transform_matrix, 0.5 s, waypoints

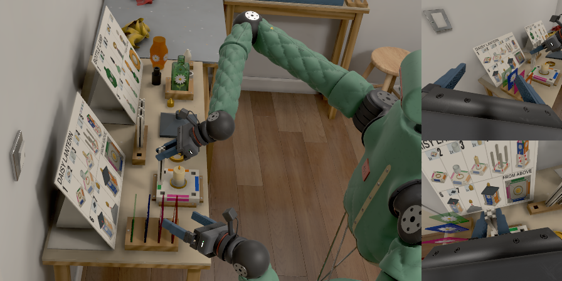R 769 -133 941, 82 -2 -57, -3 -100 0, 19. L 716 231 1038, 74 -67 -11, -64 -63 -43, 110. Camera 800 1238 2115, -10 -77 -63, -99 6 9
right matrix: 0.569 -0.028 0.822 0.769 -0.015 -1.000 -0.023 -0.133 0.822 0.001 -0.570 0.941; gripper: 0.019
left matrix: -0.218 -0.640 0.737 0.716 -0.390 -0.635 -0.667 0.231 0.895 -0.433 -0.112 1.038; gripper: 0.110

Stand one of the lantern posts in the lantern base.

right matrix: 0.570 -0.027 0.821 0.763 -0.015 -1.000 -0.022 -0.118 0.821 0.000 -0.571 0.921; gripper: 0.000
left matrix: -0.219 -0.639 0.737 0.716 -0.391 -0.635 -0.667 0.231 0.894 -0.434 -0.111 1.038
